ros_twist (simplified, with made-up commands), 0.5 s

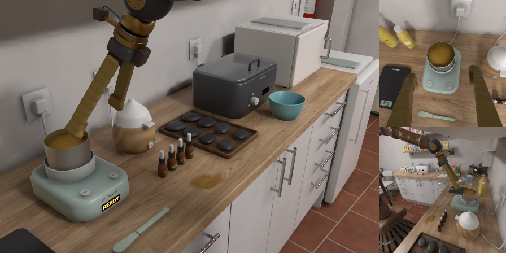R 920 233 241, 47 12 -88, 25 -97 0, 140. Camera 284 703 611, 54 -70 -46, -79 -61 0

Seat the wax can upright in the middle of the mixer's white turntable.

finished: true
